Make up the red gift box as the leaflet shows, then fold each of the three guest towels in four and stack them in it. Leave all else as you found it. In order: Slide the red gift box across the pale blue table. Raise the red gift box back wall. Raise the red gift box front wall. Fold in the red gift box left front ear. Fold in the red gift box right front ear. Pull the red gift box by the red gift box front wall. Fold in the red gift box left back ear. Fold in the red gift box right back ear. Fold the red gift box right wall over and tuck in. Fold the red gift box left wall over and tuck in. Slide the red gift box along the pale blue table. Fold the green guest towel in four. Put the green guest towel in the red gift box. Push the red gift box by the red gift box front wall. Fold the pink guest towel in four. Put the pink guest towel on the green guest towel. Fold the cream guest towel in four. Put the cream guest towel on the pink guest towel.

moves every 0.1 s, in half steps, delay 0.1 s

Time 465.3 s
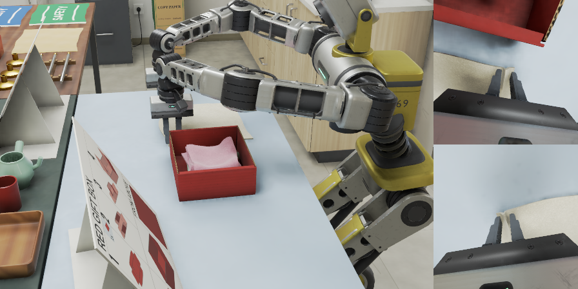C528 R463684647500600500599500515018e520623690 L470684595500600500401500485019e513622537

L504508502
R501510502502500499496 L503508500500500500496
hold
R501508502499500498497 L500508500499500498497
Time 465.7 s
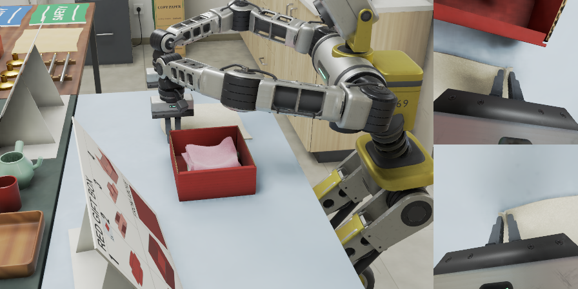C528 R463684647500600501599500515011e520623690 L471684595499600500401499485011e513622537

hold
R501510502502500499497 L500508500500500500497
R501510502502500499500
hold
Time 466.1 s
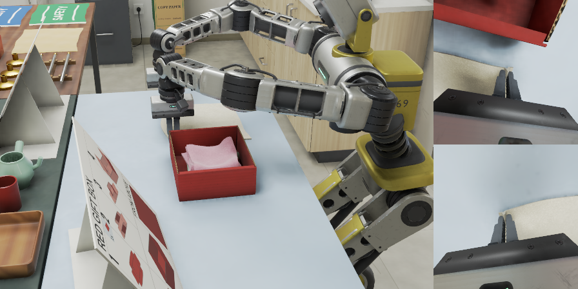C528 R463684647500600501599500515004e520623690 L471684595499600500401499485004e513622537

R501506502 L500506500
R503496500 L503496500500500497500
R506484501500502500506 L506484501500500497506
R510468502 L510470502
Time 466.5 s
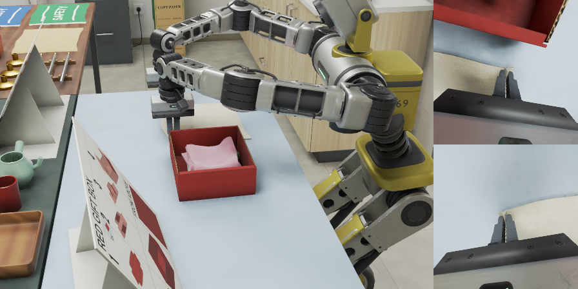C528 R463684647501600500599499515004e521622690 L471683595500600500401500485005e513621537

R515460503 L515460503
R521460503 L521460503
R524462504 L524462504
R529466504 L529466504
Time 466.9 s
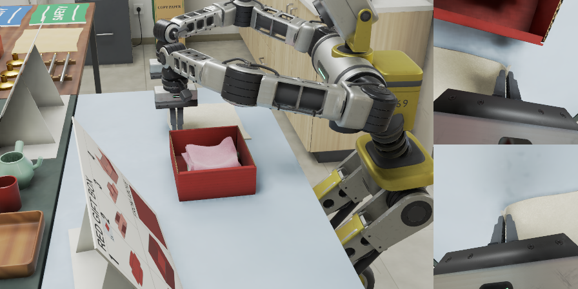C528 R468674648500600500599500514005e524619693 L476674596500600500401500485004e514616535

R534468506 L534468506
R536472506 L536472506
R538476505 L539474507
R541480505 L542480504
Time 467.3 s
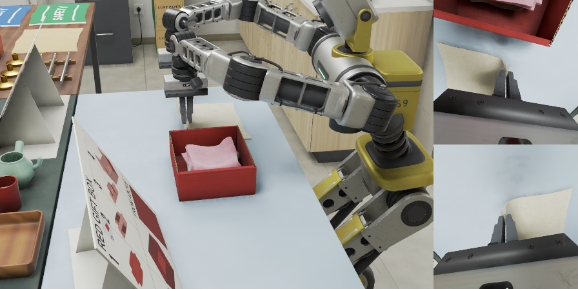C528 R475668649500600500599500514005e528617698 L483668597500600500401500485004e516612532

R542484507 L544484506
R542490507 L545490507
R542496507 L545496507
R544502506 L545500507
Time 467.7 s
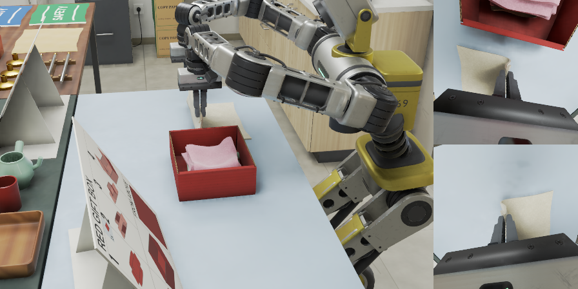C528 R484665650500600500599500514005e534616703 L492665598500600500401500485004e517609530

R544506506e525500521 L545506507
R542510507e525502521 L542512507
R539516507e524506519 L539516507
R536522506 L538520505
